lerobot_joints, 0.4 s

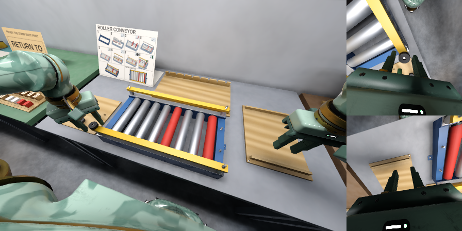R joints 142 55 -126 130 132 -90 92, 399 -243 157, 1 -1 -100, 0 100 -1, 33. L joints 66 97 -54 142 126 -106 129, 313 369 118, 0 1 -100, -76 65 0, 43. Torso joints 247. Base. Head 17 52. Camera 177 22 466, 59 18 -78, 30 -95 0
{"right_j1.pos": 141.9, "right_j2.pos": 55.5, "right_j3.pos": -126.2, "right_j4.pos": 129.9, "right_j5.pos": 131.8, "right_j6.pos": -90.0, "right_j7.pos": 92.2, "right_grip.pos": 30, "left_j1.pos": 66.3, "left_j2.pos": 96.9, "left_j3.pos": -54.1, "left_j4.pos": 141.7, "left_j5.pos": 126.2, "left_j6.pos": -106.0, "left_j7.pos": 129.0, "left_grip.pos": 39, "t1.pos": 246.8, "forward.pos": 0.0, "left.pos": 0.0, "turn_left.pos": 0.0, "pan.pos": 17.3, "tilt.pos": 51.7}

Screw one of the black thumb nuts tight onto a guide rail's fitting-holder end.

{"right_j1.pos": 142.0, "right_j2.pos": 55.5, "right_j3.pos": -126.2, "right_j4.pos": 129.9, "right_j5.pos": 132.0, "right_j6.pos": -90.0, "right_j7.pos": 92.2, "right_grip.pos": 30, "left_j1.pos": 66.3, "left_j2.pos": 96.9, "left_j3.pos": -54.0, "left_j4.pos": 141.7, "left_j5.pos": 126.2, "left_j6.pos": -106.0, "left_j7.pos": 109.2, "left_grip.pos": 0, "t1.pos": 246.3, "forward.pos": -0.1, "left.pos": -0.1, "turn_left.pos": 0.0, "pan.pos": 17.2, "tilt.pos": 51.7}
